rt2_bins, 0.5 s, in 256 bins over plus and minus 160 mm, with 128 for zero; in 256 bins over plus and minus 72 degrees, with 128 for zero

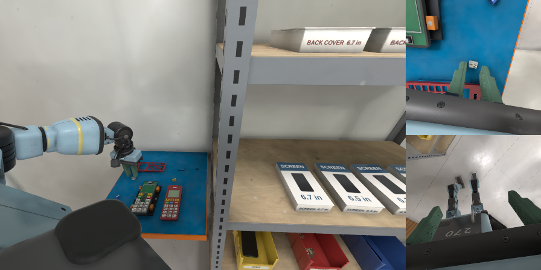R 263 -141 358, 0 0 -100, 0 -100 0, 110. L 358 621 33, -1 1 -100, -46 89 1, 23. Base. Head 39 32. Camera 151 56 547, 66 54 -52, 63 -78 0

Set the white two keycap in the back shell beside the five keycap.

0 128 128 128 128 128 128 0 129 128 116 128 128 128 202 128 128 128 128 128
